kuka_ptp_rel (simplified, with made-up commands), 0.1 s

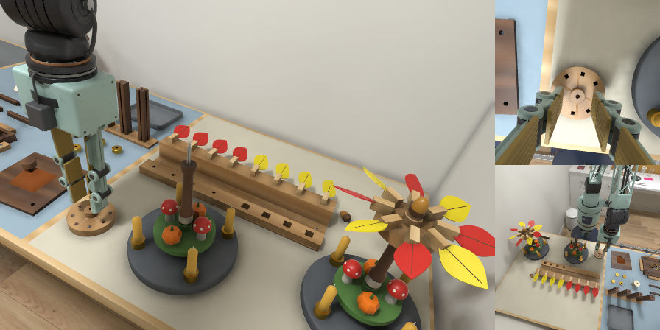R joints -17 29 122 -1 30 18, 623 181 69, 0 -1 -100, 0 -100 1, 42. Torso joints 18. Camera 303 -232 512, 77 26 -58, 42 -90 15

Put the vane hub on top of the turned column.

PTP_REL {A1 -0.02, A2 0.17, A3 0.05, A4 -0.01, A5 -0.21, A6 0.03}
